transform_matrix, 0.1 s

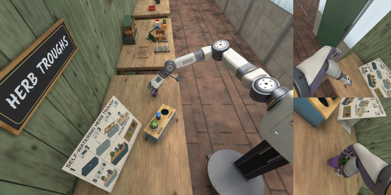R 426 -692 70, 12 -32 -94, 92 38 -1, 52, tips 15 15 125, 21 81 126, 4 81 125, -13 76 122, -27 78 109. L 559 158 314, 51 -77 -39, -80 -59 11, 96, tips 15 12 123, 21 -106 124, 4 -106 125, -13 -107 122, -28 -104 102. Camera 724 -16 859, -20 -62 -76, -91 40 -8
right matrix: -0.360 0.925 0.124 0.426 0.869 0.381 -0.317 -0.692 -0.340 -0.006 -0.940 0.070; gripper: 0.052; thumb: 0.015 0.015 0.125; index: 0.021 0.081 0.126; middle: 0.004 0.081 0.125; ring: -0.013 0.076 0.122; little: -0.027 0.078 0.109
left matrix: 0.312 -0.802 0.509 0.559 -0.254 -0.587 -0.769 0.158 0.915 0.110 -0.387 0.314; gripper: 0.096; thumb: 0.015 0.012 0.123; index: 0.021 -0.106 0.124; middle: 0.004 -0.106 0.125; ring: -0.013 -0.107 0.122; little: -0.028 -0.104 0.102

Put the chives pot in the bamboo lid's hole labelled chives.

right matrix: -0.422 0.895 0.147 0.427 0.840 0.447 -0.307 -0.686 -0.341 -0.006 -0.940 0.097; gripper: 0.036; thumb: 0.016 0.027 0.122; index: 0.021 0.072 0.124; middle: 0.004 0.076 0.124; ring: -0.013 0.074 0.122; little: -0.027 0.076 0.109
left matrix: 0.312 -0.801 0.511 0.559 -0.253 -0.588 -0.768 0.158 0.916 0.110 -0.387 0.314
